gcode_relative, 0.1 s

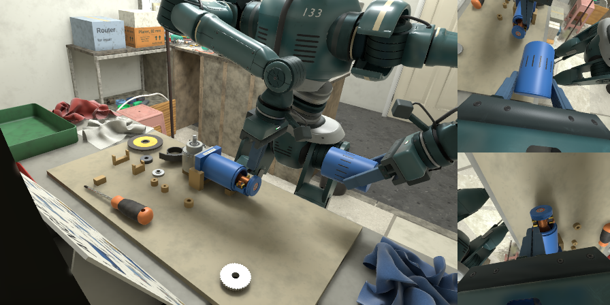R 363 97 98, 0 -20 -98, 100 1 0, 1. L 311 301 135, 1 -71 -70, -100 -1 0, 61. Base. Camera 875 405 438, -71 -52 -47, -62 78 7

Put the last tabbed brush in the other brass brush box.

T1 G91 G1 X0.0 Y0.1 Z-1.3 A0.0 B0.0 C0.0 S0.0
T2 G91 G1 X0.0 Y0.0 Z0.0 A0.0 B0.0 C0.0 S51.4
